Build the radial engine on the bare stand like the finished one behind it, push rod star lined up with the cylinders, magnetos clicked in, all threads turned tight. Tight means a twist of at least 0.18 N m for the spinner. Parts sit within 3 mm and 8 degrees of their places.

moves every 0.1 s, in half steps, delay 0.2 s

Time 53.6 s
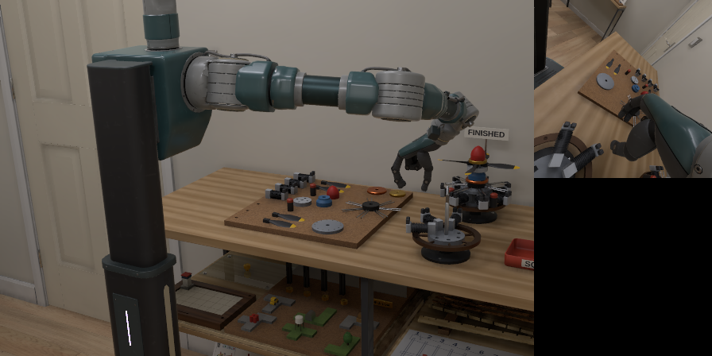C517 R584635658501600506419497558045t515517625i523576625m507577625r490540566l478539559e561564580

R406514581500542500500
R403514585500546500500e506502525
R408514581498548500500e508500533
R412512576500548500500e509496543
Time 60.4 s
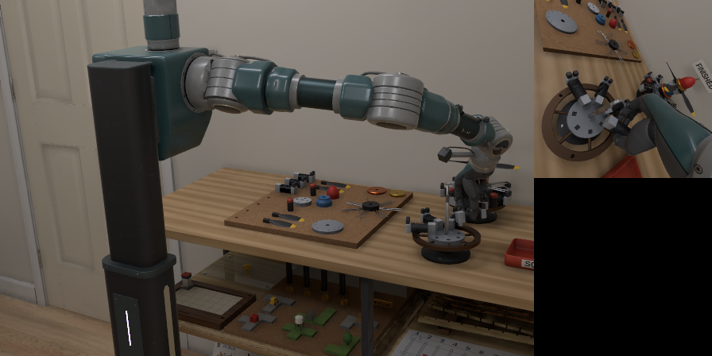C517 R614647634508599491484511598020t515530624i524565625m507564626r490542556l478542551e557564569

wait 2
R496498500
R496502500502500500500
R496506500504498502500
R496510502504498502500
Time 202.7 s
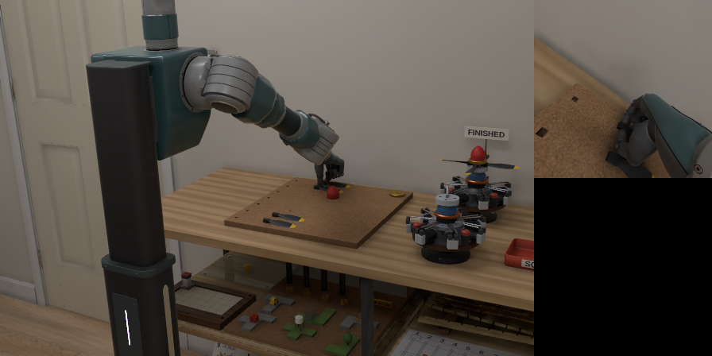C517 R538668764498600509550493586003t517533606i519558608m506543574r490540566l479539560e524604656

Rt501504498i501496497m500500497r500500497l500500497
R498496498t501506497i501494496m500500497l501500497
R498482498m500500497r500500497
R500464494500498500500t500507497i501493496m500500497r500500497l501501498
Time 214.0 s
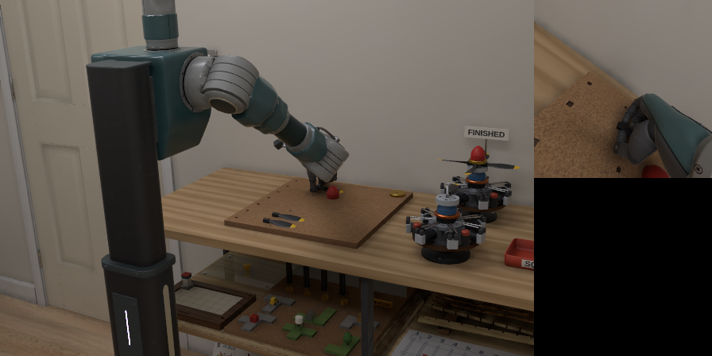C517 R531668753499600509552493585006t517532606i518561608m506543574r490540566l479539560e528611645

Rt501503500i500499499
R498502498t501500500i500499499
Rt500502499i500496498m500500499r500500499l500500499
Rt501504498i501493497m500500497r500500497l500500497
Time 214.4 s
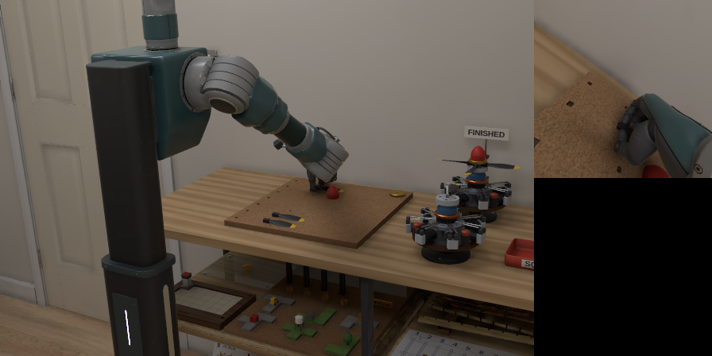C517 R531668753499600509552493585002t517533606i519557609m506543574r490540566l479539560e528611645

Rt501506497i501492496l501500497
Rm500500497r500500497
Rt501506497m500500497r500500497l501501497
R498500500m500500497
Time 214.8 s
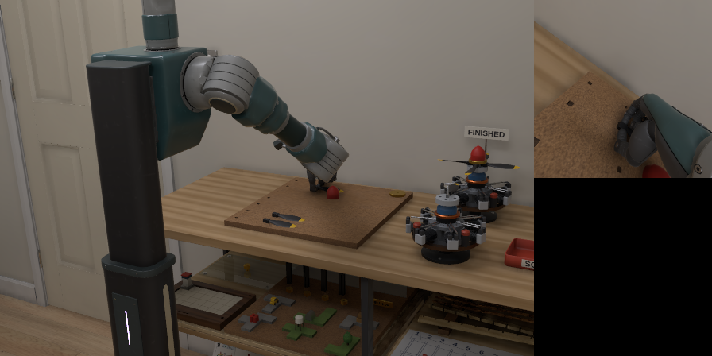C517 R531668753499600509552493585001t517534606i518557608m506543572r490540563l479539557e528612645

R498490500m500500497r500500497l500500498
R498474498m500500497r500500497l500500498
R505454488e525484490
R512438475t500506497i502492496m500500497r500501498l500501498
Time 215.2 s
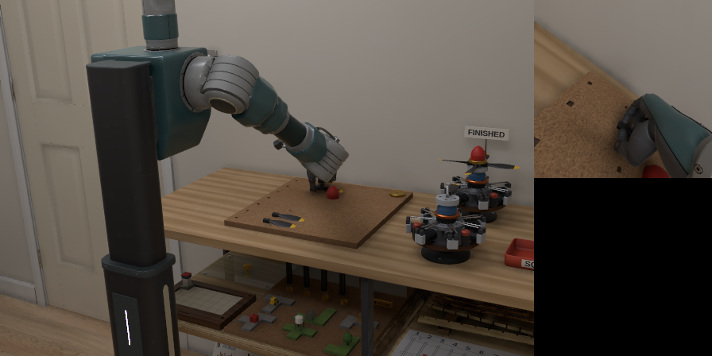C517 R531668753499600509552493585001t518534606i518557608m507544568r490540560l479540554e528611645

R530434448498500500500
R544438423
R556448402496500500500m500501498r499501499l500501499
R560456394
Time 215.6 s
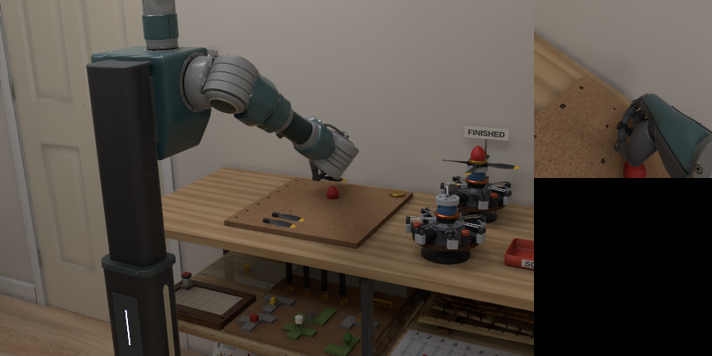C517 R534657748499600509552493585001t517534606i519557608m507544564r491541558l479540552e536608639

R562460390494498500500e558466400
R562464390m500501500r500501499e554456398
R562462390494500502500
R563464388494500502500
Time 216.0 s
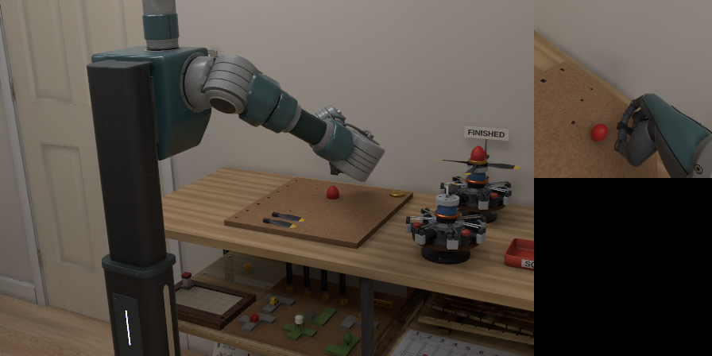C517 R547647727500600506551494586001t517534606i520557608m507545563r490542557l478541551e548604620

R563462388494500500500
R562462390494498498500
R562462392494498500500
R562464390494500500500
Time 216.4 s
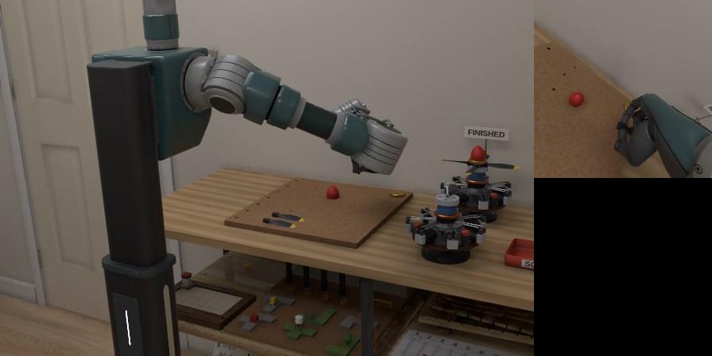C517 R560640704500600503551498586002t517534606i520557608m507545563r490542556l478541551e556593598

R562462390494500500500
R562462390494498500500
R562460390494498500500
R562460390494500500500
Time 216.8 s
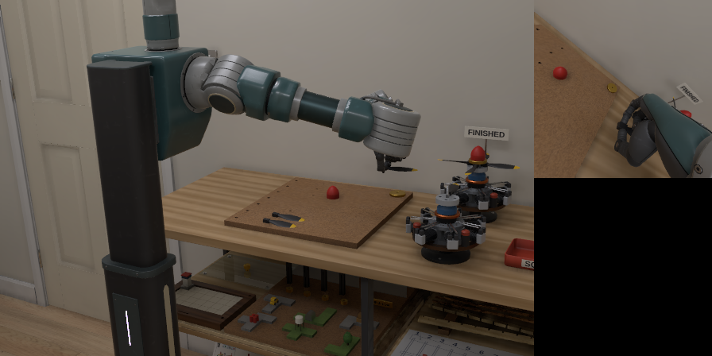C517 R574633681501600499551500586002t517534606i520557608m507545563r490542556l478541551e558578578

R563462388
R563462388496500498500
R563464388496500498500e466420451
R561468390494498500500e467436461
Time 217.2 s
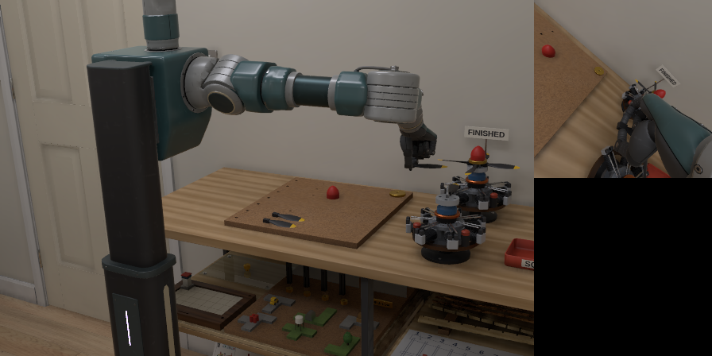C517 R585626662501600496550503587002t517534606i520557608m507545563r490542556l478541551e554558562

R556492402e474458472
R547520415496500500500
R528544444
R512554471498500498500
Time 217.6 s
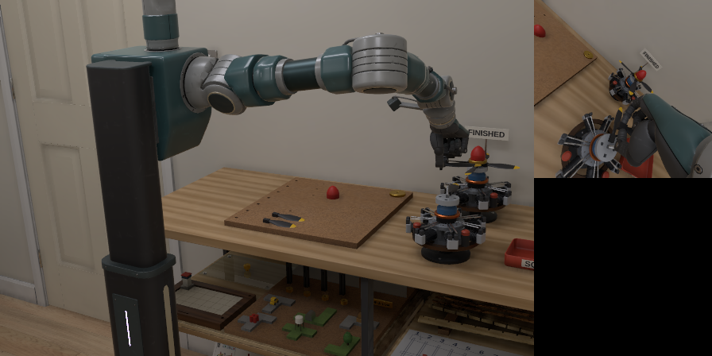C517 R600620637502600493549505587002t517534606i520557608m507545563r490542556l478541551e547543553

R501548490
R498532498
R496514500498500500500
R496504500
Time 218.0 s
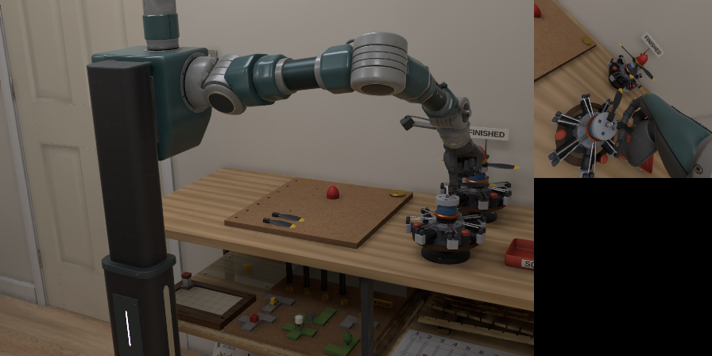C517 R605630629503600492550506587002t517534606i520557608m507545563r490542556l478541551e547544553

hold
hold
R498500500502498502500
R498504500504496504500
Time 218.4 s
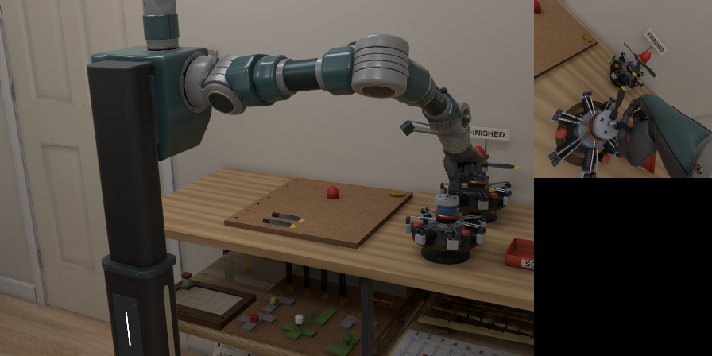C517 R605632629503600491550506587002t517534606i520557608m507545563r490542556l478541551e548545554

R500508498508496507500
R498510500508496507500
R498510500
hold
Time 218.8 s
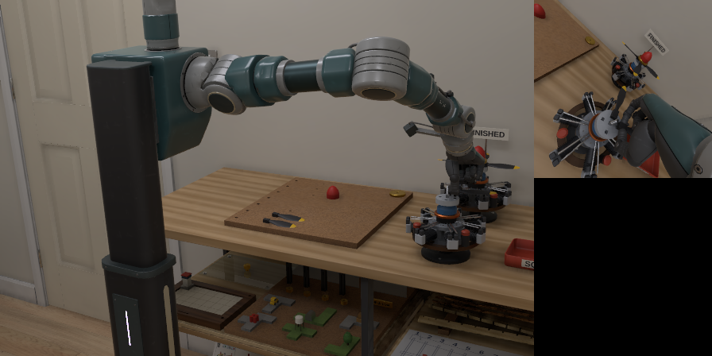C517 R605634629499600495547505588002t517534606i520557608m507545563r490542556l478541551e548546554

R496504500
R496502502
R496502504
R496502506
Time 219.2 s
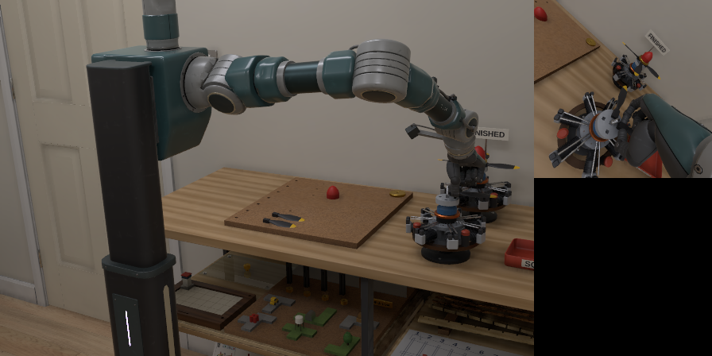C517 R605635629498600496547505588002t517534606i520557608m507545563r490542556l478541551e548547554

R493502508502500500500
R496502504506500500500
R496502500512500499500
R496502496514500499500
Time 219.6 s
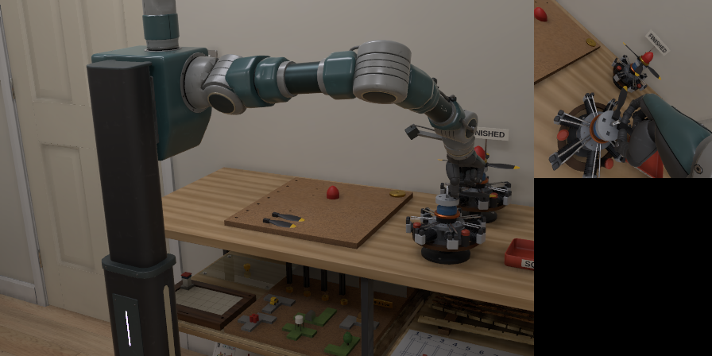C517 R605635630498600496547504588002t517534606i520557608m507545563r490542556l478541551e549547554

R496504496514500501500
R498504496510500503500
R498504498506500502500
hold
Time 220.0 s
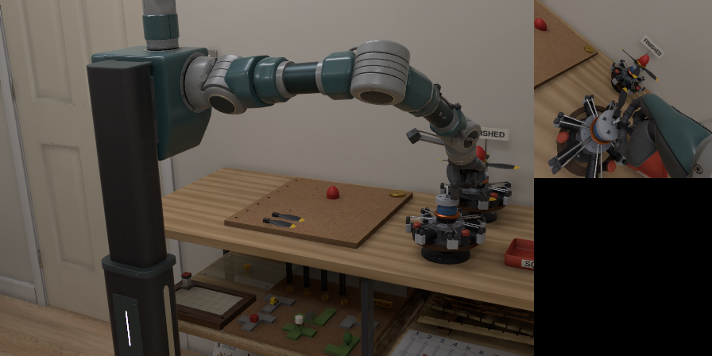C517 R605636629498600506547496588002t517534606i520557608m507545563r490542556l478541551e548547553

hold
R498500500
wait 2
Rt501503499i500496498
R496498500t499500500i500499500
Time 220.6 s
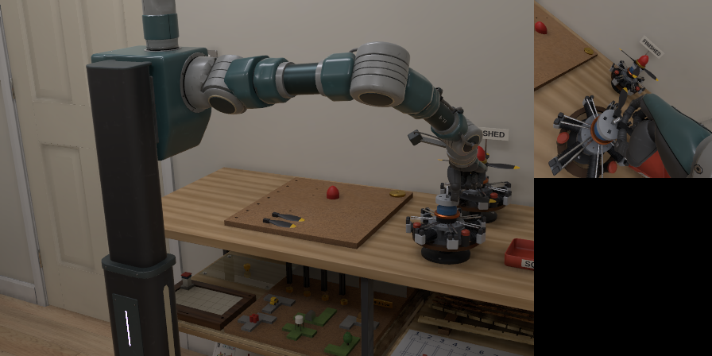C517 R605636629497600507547495588002t517534606i520557608m507545563r490542556l478541551e548548553

Rt500499500i500501500
Rt500498500i500502500
Rt500497500i500502500
Rt500497501i500503500
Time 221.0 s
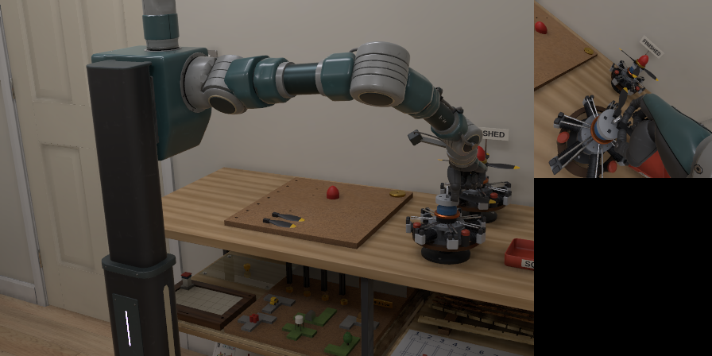C517 R605636629497600507547495588003t517533606i519558608m507545563r490542556l478541551e548548553

Rt500495500i499508500m500499504r500500503l500500502
Rt500495501i498507499m500498507r500499504l500499503
Rt500497500i499502499m500498507r500497504l501497504
R498496502t500497500i499501500m500500506r500499505l501498505
